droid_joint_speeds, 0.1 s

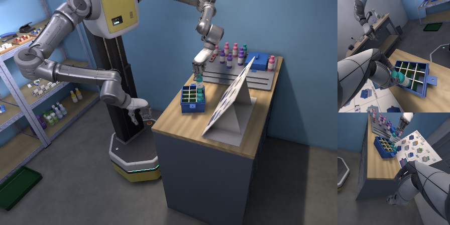R joints 35 71 -55 108 94 -43 -40, 551 -327 981, 0 0 -100, 34 94 0, 31, tips 13 18 134, 16 83 135, 7 47 80, -11 44 71. L joints 53 50 -64 105 94 -57 -45, 565 112 1007, 0 0 -100, 16 99 0, 6, tips 16 -35 134, 16 -68 135, 7 -48 68, -11 -47 60. Torso joints 912. Base. Camera 1272 -845 1700, -56 54 -62, 75 66 -11

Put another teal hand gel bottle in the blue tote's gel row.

[0.00, 0.00, 0.00, 0.00, 0.00, 0.00, 0.00, 0.70, 0.000, 0.000, 0.000, 0.000, 0.000, 0.000, 0.000, 0.000, 0.000, 0.000, 0.000, 0.000, -0.06, -0.06, 0.00, -0.10, 0.02, 0.03, -0.10, 1.00, 0.000, 0.000, 0.000, 0.000, 0.000, 0.000, 0.000, 0.000, 0.000, 0.000, 0.000, 0.000, 0.000, 0.000, 0.000, 0.00]
